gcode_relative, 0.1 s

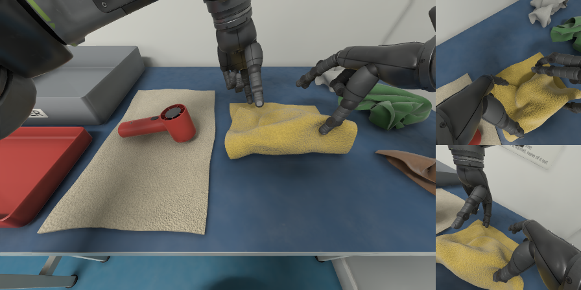R 589 -188 864, 22 27 -94, 97 7 25, 96, tips 15 -10 123, 24 106 124, 7 106 125, -10 40 66, -21 39 60. L 613 -80 858, -54 -26 -80, -84 15 52, 96, tips 15 12 123, 24 -106 124, 6 -121 121, -10 -40 66, -21 -39 60. Base. Head 0 20. Camera 332 -2 1035, 66 0 -75, 0 -100 0

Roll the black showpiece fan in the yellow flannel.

T1 G91 G1 X4.2 Y0.2 Z1.3
T2 G91 G1 X-0.3 Y0.5 Z3.4 A0.0 B-2.2 C0.1 S96.0
T2 M100 (middle) -0.6 1.5 0.4
